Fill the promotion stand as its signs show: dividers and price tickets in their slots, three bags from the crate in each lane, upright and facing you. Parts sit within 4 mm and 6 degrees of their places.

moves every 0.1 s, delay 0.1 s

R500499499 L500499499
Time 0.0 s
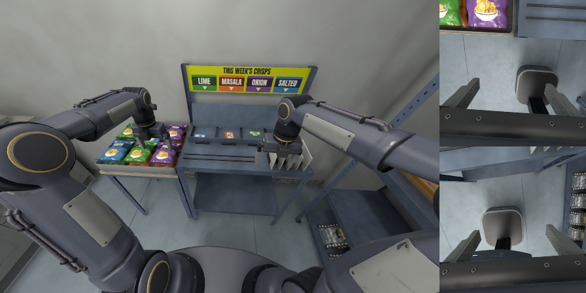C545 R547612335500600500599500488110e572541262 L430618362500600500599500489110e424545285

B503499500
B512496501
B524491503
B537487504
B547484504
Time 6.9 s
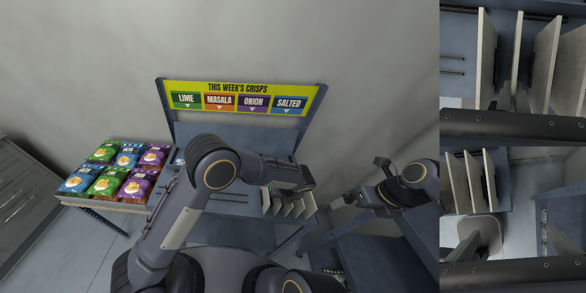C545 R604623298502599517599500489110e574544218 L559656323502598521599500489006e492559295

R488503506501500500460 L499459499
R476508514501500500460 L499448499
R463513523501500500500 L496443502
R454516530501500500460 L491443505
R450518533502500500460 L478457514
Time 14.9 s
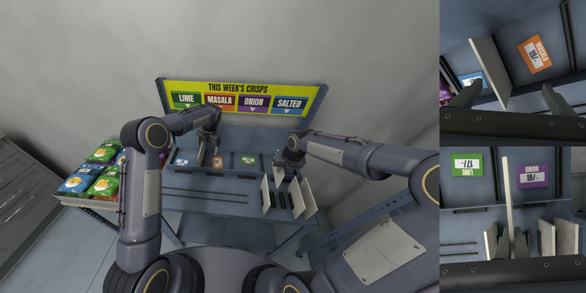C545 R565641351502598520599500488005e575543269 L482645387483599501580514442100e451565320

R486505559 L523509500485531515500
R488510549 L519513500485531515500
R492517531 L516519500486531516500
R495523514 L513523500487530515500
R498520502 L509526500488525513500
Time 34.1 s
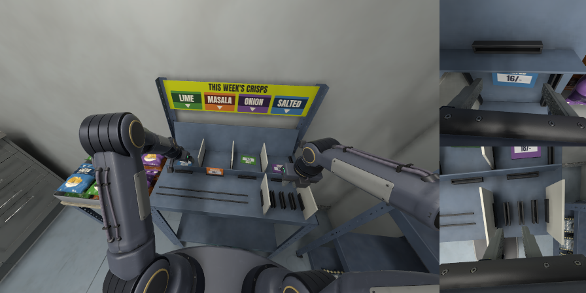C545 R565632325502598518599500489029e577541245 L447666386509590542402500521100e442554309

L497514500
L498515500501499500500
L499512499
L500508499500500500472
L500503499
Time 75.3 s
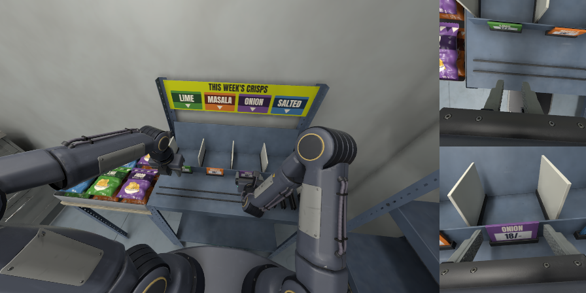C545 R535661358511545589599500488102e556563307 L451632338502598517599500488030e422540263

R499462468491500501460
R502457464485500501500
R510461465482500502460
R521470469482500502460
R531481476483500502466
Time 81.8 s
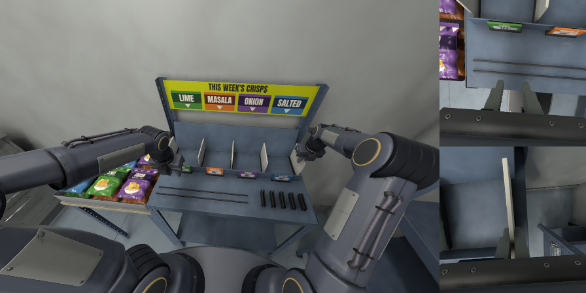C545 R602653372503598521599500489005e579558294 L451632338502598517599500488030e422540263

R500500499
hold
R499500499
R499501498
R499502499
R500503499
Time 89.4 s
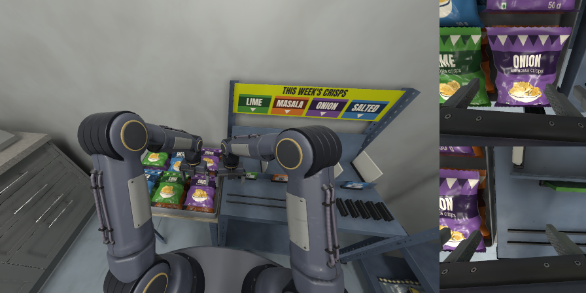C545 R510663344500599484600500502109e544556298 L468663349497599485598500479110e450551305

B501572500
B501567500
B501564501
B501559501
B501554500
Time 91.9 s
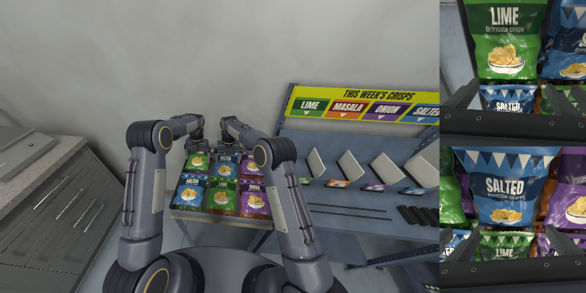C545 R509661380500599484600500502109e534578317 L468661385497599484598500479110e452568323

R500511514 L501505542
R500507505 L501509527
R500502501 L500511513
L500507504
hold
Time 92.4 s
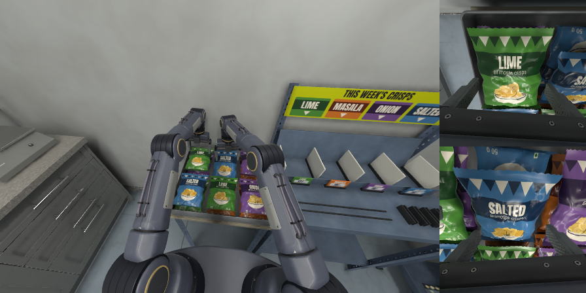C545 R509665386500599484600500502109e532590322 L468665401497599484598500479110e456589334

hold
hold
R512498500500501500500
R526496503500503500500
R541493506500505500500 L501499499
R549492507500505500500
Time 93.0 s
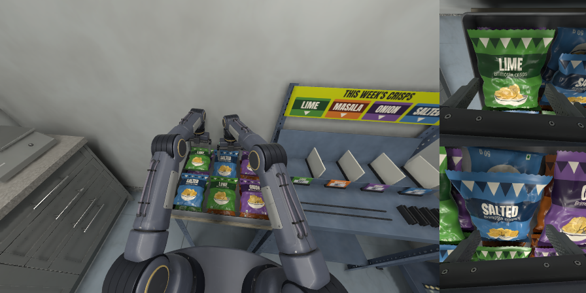C545 R514664387500599484600500500109e535589322 L468665401497599485598500479110e456590335

R556491508500505500500
R555492508500506500500
R549497507500505500500
R541502505500504500500
R525508503500503500500
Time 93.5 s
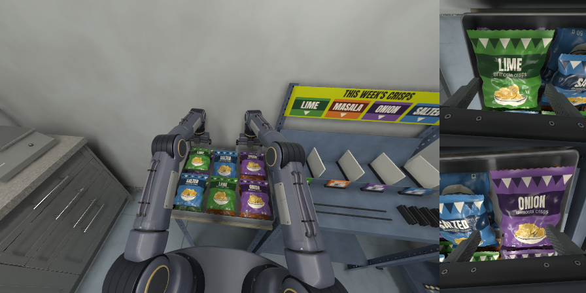C545 R540661391498599484600500491109e548589323 L468665402497599485598500479110e456590335

R513511501
R504508499
hold
hold
hold
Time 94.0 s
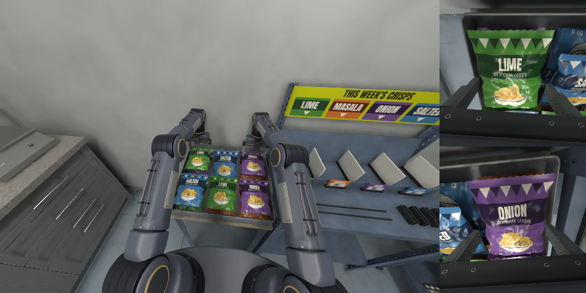C545 R547665392498599484599500488109e552592324 L468665402497599485598500479110e456590335

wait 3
R499500498
hold
hold
R500499498
hold
R501503498 L499503499500498500500
R501511499 L497511499500496500500
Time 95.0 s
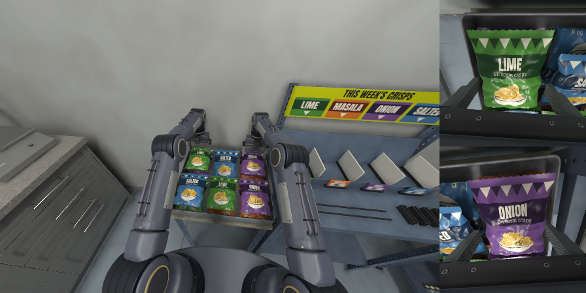C545 R547665392498599484599500488109e552592324 L468665402497599485598500479110e456590335

R502521499 L496520500500494500500
R502528499 L497528500500494500500
R501531499 L498531500500496500500
R501531499 L499531498
R501524499 L500525498
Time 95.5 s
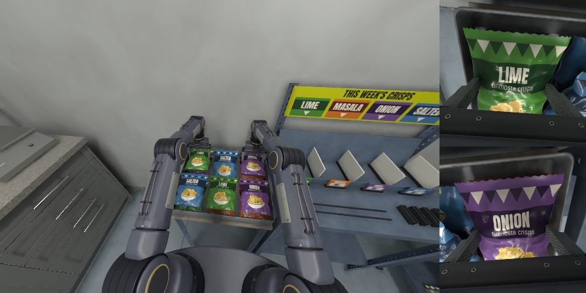C545 R548678392498599484599500488109e552597326 L467678402498599484599500488110e455596337

R500518498 L500519498
R499512498501500500490 L500511499501500500490
R500506498500500500490 L500505499500500500490
R500502498500500500490 L500502498500500500490
hold
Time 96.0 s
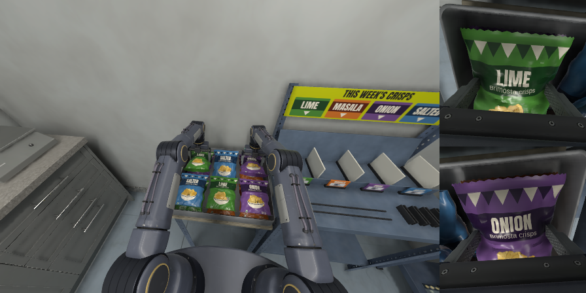C545 R548684393498599485599500488109e552601327 L467684403498599484599500488107e455601338

L500501498500500500490
R500501498500500500490 L501501498500500500490
R500501498500500500490 L501501498500500500490
R500500498500500500490 L500501498500500500490
R500500498500500500490 L500501498500500500490
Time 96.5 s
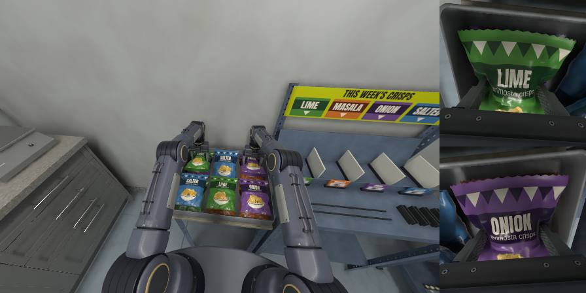C545 R548685393498599485599500488090e552601327 L467684402498599485599500488081e455600338

R500500498500500500490 L500501498500500500490
L500501498500501500490
R500501498500500500490 L500501498500501500490
R500501498500500500490 L500501498500500500490
R500501498500500500490 L500501498500500500490
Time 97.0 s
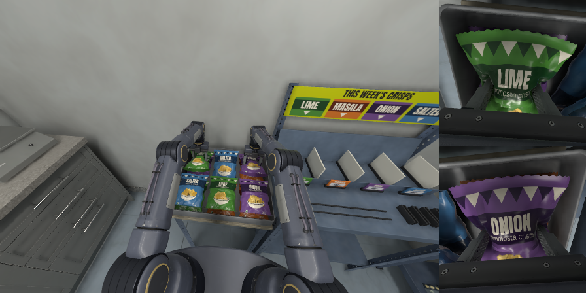C545 R548685393498599485599500488075e552601327 L467685402498599485599500488059e455600338

R500500498500500500490 L500501498500500500490
R500500498500500500490 L500501498500500500490
R500501498500500500490 L501501498499500500490
R500501499500500500490 L501501498499500500490
R500501499500500500490 L500501497500500500490
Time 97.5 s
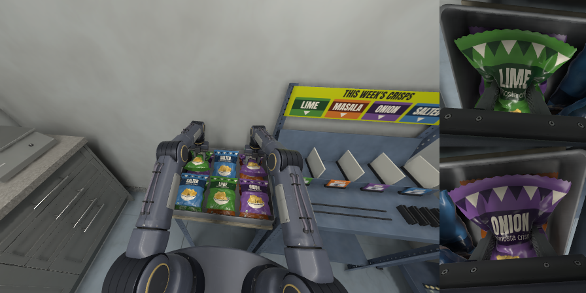C545 R548685393498599485599500488057e552601327 L467685403498599484599500488044e455601338

R500501498500500500490 L500501498500500500490
R499501498500500500490 L500501498500500500490
R499501498500500500490
R500501498500500500490
R500501498500500500490
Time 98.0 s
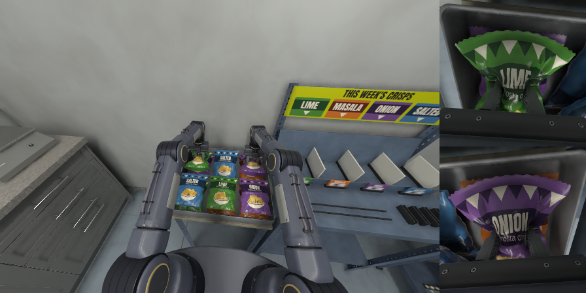C545 R548685393498599485599500488039e552601327 L467684403498599485599500488033e455601338

R500501498499500500490
hold
hold
hold
R500499498 L500499498
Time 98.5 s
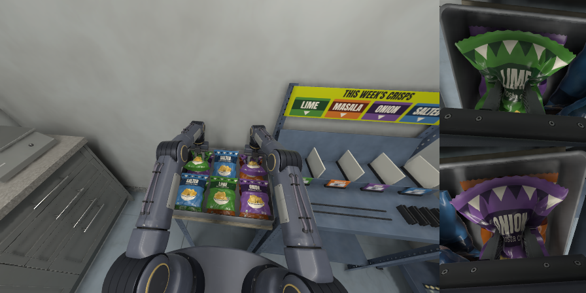C545 R548684393498599484599500488033e552602327 L467684403498599485599500488033e455601338

R500496498 L500495498
R500487498 L500487498
R499476497 L501476498
R499463498 L501462498
R500453498 L501451498
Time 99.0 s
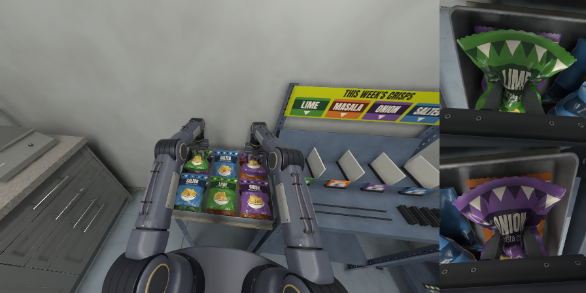C545 R548678392498599484599500488032e552599326 L467678402498599484599500488032e455597337

R502448495502500500500 L504448496501500500500
R503450489503500500500 L512452492503500500500
R505452480505500499500 L523457486506500500500
R508459471507500499500 L533466481508500499500
R510462464510500499500 L541472478510500499500
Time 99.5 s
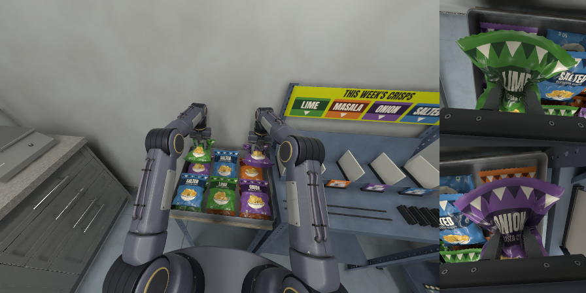C545 R549653387499599490599500488032e554579318 L473654398499600491599500488032e456581330

R512462458512500499500 L548475475511500499500
R516461454513500498500 L554477472513500498500
R523465456513500498500 L558480470514500498500
R532474463512500499500 L557485470513500498500
R546484473513500499500 L559487470513500498500
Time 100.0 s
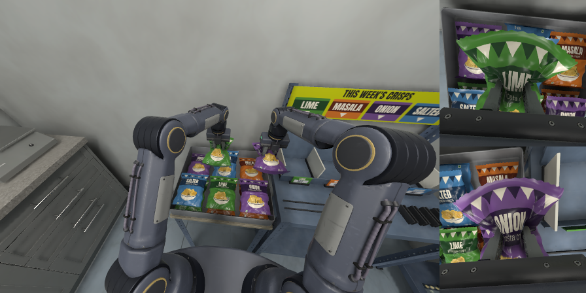C545 R558634367502599513599500488032e562549289 L500642385501599513599500488032e463560314

R557492481513500499500 L560488469513500498500
R562496486513500498500 L559488469514500498500
R564497488513500498500 L557488470514501499500
R566498487514500498500 L558486469514501499500
R564497486514501498500 L558485469513500498500
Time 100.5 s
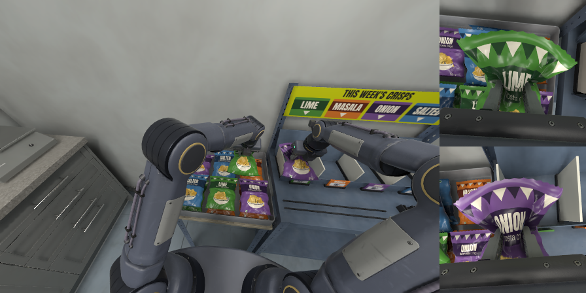C545 R588631358504593536599500489032e574543268 L530636370504593536599500488032e477552297

R562495482514501498500 L558483469513500498500
R554492480512500498500 L552483472513500498500
R543492480510500498500 L542485477511500499500
R529492483508500499500 L530489483508500499500
R514495490 L515494491
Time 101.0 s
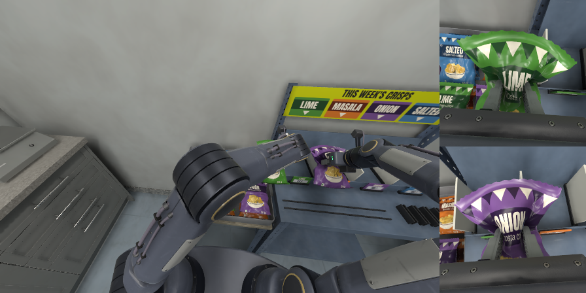C545 R616629349507583555599500488032e580543255 L557629356506583555599500488032e493552280

L504497497
hold
hold
hold
hold
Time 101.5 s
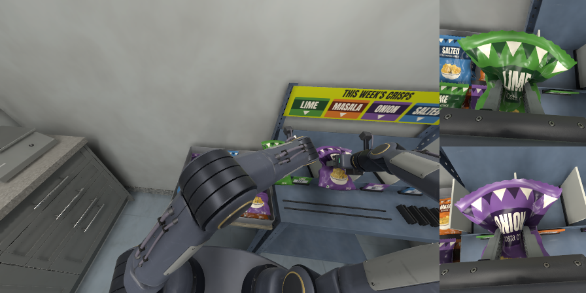C545 R619628347507582557599500488032e581543253 L560628354507582557599500488032e495553277

L498499498
R498499499 L497500499
hold
L498499499
hold
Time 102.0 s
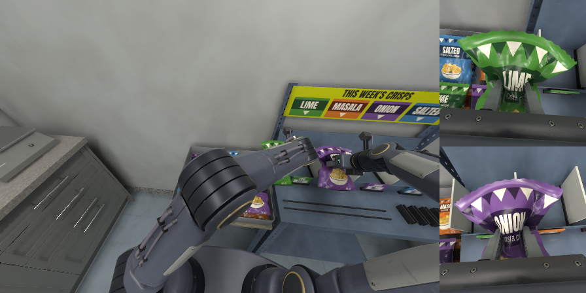C545 R619628347507582557599500488032e581543253 L559628354507582557599500488032e495553277

hold
B500495500
B500483500
B500466500
B500453500
B500447500
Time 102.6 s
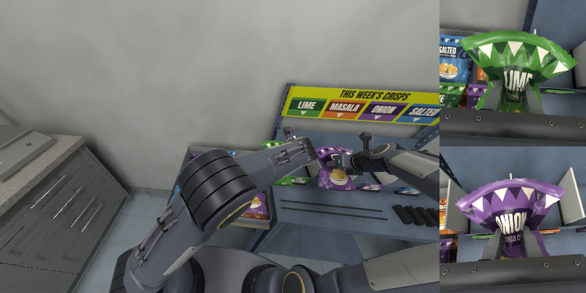C545 R620628347507582557599500488031e583543253 L560628354508582557599499488032e497553277

B501447500
B501456500
B500469500
hold
hold
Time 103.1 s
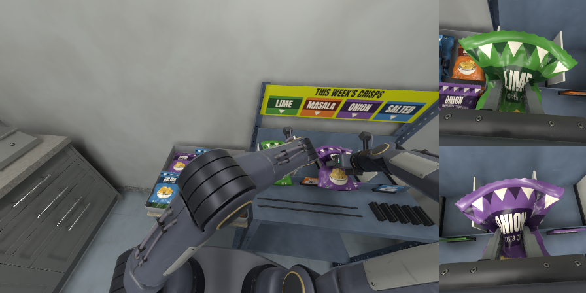C545 R618628347506582557599501488031e579543253 L558628354507582557599500488032e494553277

hold
hold
hold
hold
hold
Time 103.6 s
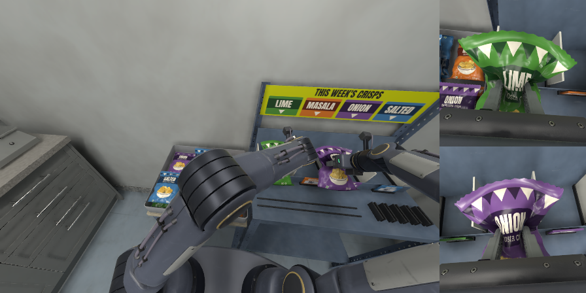C545 R619628347507582557599500488031e581543253 L559628354507582557599500488032e495553277

hold
hold
hold
R513499497 L511499500501500500500
R530499496 L523499504503500500500
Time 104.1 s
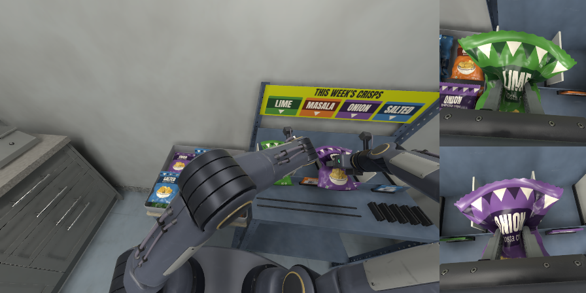C545 R619628347507582557599500488032e581543253 L559628354507582557599500488032e495553277

R549499494 L530499519508500499500
R558499493 L526498537514500498500
R562498495502500499500 L518497555520500497500
R559498502504500499500 L511496566523500497500
R547498519509500499500 L506498567524500497500
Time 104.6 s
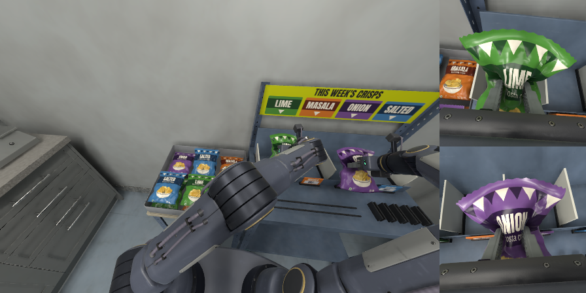C545 R643628345507582557599500488031e588547261 L572628368508570571599500488032e507565280

R534497538514500498500 L505502562523500497500
R519496556520501497500 L504513545517501498500
R510496567524501497500 L502524528511501499500
R505498568524500497500 L499532514506500499500
R505503560522500497500 L499535507
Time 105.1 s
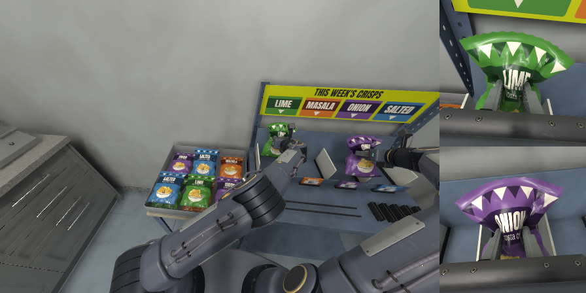C545 R660627366509564577599500488031e602560271 L575633395511544589599500488032e518584287

R502513543517501498500 L499527508
R501525526511501499500 L500519511
R498531513 L500511512
R498534507 L499510509
R498527508 L498508505
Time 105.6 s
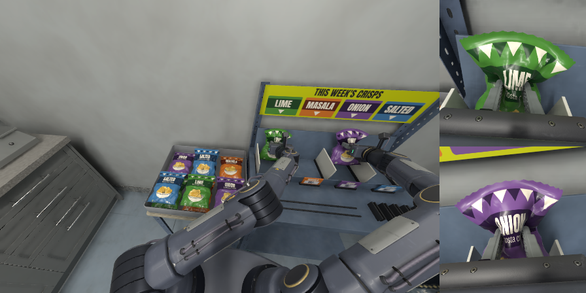C545 R663637386511543590599500488032e614577276 L576646401511542590599500488032e521596291

R499518511 L499507501
R499511512 L498505498
R499509511 L497503495500500500540
R499507506 L497501493500500500540
R499506501 L497500493500500500540
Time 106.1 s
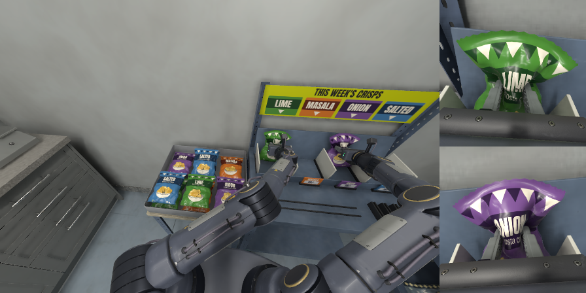C545 R663647391511543590599500488032e617586281 L576649401511542590599500488032e522598292

R498504497 L498499495500500500540
R497503494500500500540 L499499496500500500540
R497501493500500500540 L499499497500500500540
R498500493500500500540 L499498498500500500536
R498498494500500500540
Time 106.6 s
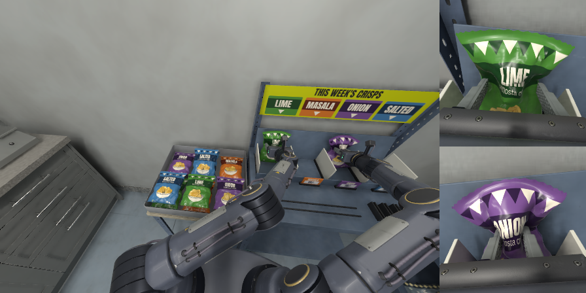C545 R663649390511542590599500488032e618587279 L575650399511542590599500488088e522597289

R498498495500500500540
R498498497500500500540 L498499498
R499499498500500500538
hold
hold
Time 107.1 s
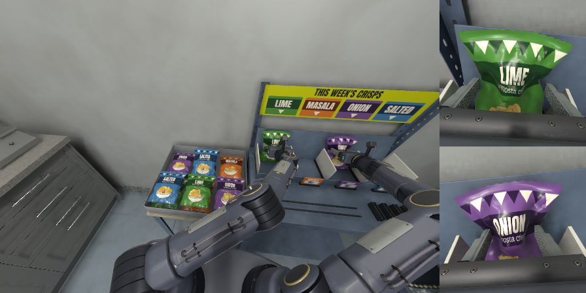C545 R663649388511542590599500488076e618586278 L575649399511542590599500488110e522596289

hold
hold
hold
hold
hold
hold
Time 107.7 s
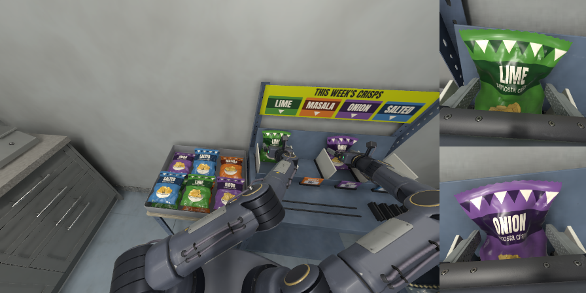C545 R663650388511542590599500488110e618586278 L575649399511542590599500488110e522596289

R498498494 L498499494
R497497487 L497498486
R497495476499500500500e499486485 L496494474499500500500
R495492467497500500500 L495491464496500500500
R494489458493500500500 L494487455491500501500
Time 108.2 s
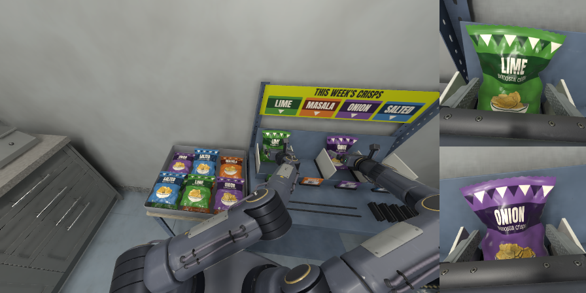C545 R662649382511543589599500488110e618583274 L574648392511543590599500488110e523593283

R493486452489499501500 L493483448486500502500
R493478448483499502500 L492474443480500502500
R491471447478500503500 L491468443476500502500
R489465448476500503500 L486467447474500503500
R486467451476500503500 L479473453475500503500
